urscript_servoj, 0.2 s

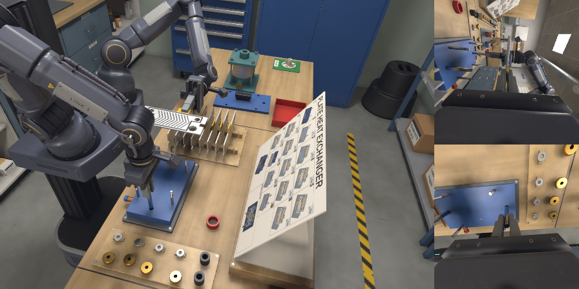R joints 15 15 7 113 -28 52 9, 392 -296 116, 0 0 -100, 0 -100 0, 11. L joints 29 50 40 114 64 46 -55, 417 -48 210, 0 -100 0, 0 0 100, 3. Torso joints 482. Base. Camera 668 -753 756, -15 72 -67, 97 24 4
servoj([0.2679, 0.2682, 0.1280, 1.9741, -0.4873, 0.9071, 0.1558]) # right
rq_move(230) # right
servoj([0.5017, 0.8720, 0.7050, 1.9834, 1.1181, 0.8006, -0.9618]) # left
rq_move(248) # left
set_torso([0.482])
set_base([0.000, 0.000, 0.0000])

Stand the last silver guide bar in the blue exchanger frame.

servoj([0.2671, 0.2717, 0.1264, 1.9813, -0.4914, 0.8975, 0.1615]) # right
rq_move(255) # right
servoj([0.5024, 0.8734, 0.7054, 1.9833, 1.1190, 0.8020, -0.9628]) # left
rq_move(255) # left
set_base([0.000, 0.000, -0.0003])
